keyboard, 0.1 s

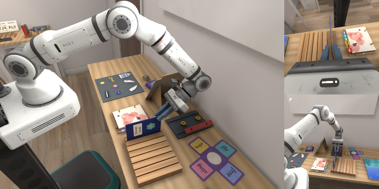R 64 532 516, -73 64 -25, -32 0 95, 16. Base. Camera 669, -1 62 78, 100 2 0

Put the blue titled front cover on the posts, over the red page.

> f2
